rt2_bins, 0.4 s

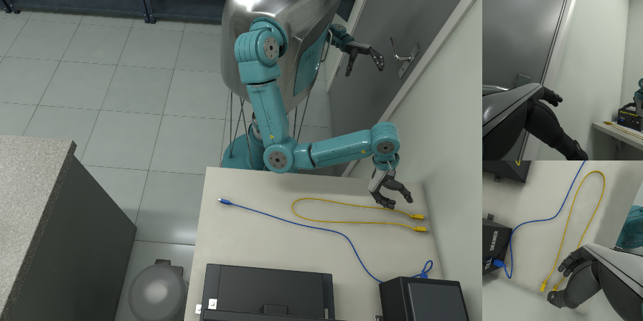R 578 -274 111, 91 2 -42, -42 -16 -90, 42, tips 15 18 125, 21 75 125, 4 76 125. L 278 192 78, 52 -80 -30, -80 -32 -51, 96, tips 15 12 123, 21 -106 124, 4 -106 125. Base. Camera 378 -822 936, -26 42 -87, 82 57 3

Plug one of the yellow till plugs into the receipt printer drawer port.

0 132 121 127 154 124 74 186 128 131 128 128 124 128 128 124 128 128 128 128 128 128 128 0 128 128 128 128 128 128 128 128 128 128 128 128
